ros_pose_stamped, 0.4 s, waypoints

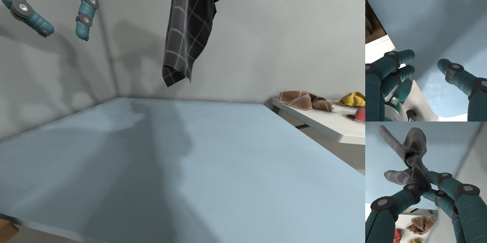R 521 -142 393, 31 -1 -95, 95 0 31, 0, tips 0 -6 146, 12 6 149, -12 1 146. L 468 98 224, 0 -1 -100, 64 -77 1, 30, tips 0 24 146, 12 -23 146, -12 -23 146. Base. Head -15 25. Camera 191 -23 169, 87 -23 -42, -26 -97 0
right_pose: {position: {x: 0.5210, y: -0.1418, z: 0.3930}, orientation: {x: 0.698, y: 0.699, z: 0.105, w: 0.114}}
right_gripper: {position: 0.0000}
right_thumb: {thumb_x: 0.0000, thumb_y: -0.0057, thumb_z: 0.1460}
right_index: {index_x: 0.0115, index_y: 0.0065, index_z: 0.1486}
right_middle: {middle_x: -0.0115, middle_y: 0.0012, middle_z: 0.1459}
left_pose: {position: {x: 0.4681, y: 0.0975, z: 0.2244}, orientation: {x: 0.940, y: 0.341, z: -0.001, w: 0.006}}
left_gripper: {position: 0.0299}
left_thumb: {thumb_x: 0.0000, thumb_y: 0.0240, thumb_z: 0.1457}
left_index: {index_x: 0.0115, index_y: -0.0229, index_z: 0.1465}
left_middle: {middle_x: -0.0115, middle_y: -0.0230, middle_z: 0.1463}
base: {forward: 0.0000, left: 0.0000, turn_left: 0.000}
head: {pan: -0.262, tilt: 0.437}

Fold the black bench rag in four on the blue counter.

right_pose: {position: {x: 0.5204, y: -0.1427, z: 0.3929}, orientation: {x: 0.698, y: 0.699, z: 0.106, w: 0.113}}
right_gripper: {position: 0.0002}
right_thumb: {thumb_x: 0.0000, thumb_y: 0.0247, thumb_z: 0.1261}
right_index: {index_x: 0.0115, index_y: -0.0225, index_z: 0.1327}
right_middle: {middle_x: -0.0115, middle_y: -0.0194, middle_z: 0.1336}
left_pose: {position: {x: 0.4678, y: 0.0966, z: 0.2246}, orientation: {x: 0.940, y: 0.341, z: -0.001, w: 0.006}}
left_gripper: {position: 0.0300}
left_index: {index_x: 0.0115, index_y: -0.0230, index_z: 0.1464}
left_middle: {middle_x: -0.0115, middle_y: -0.0231, middle_z: 0.1463}
base: {forward: -0.0001, left: -0.0006, turn_left: 0.000}
head: {pan: -0.263, tilt: 0.437}
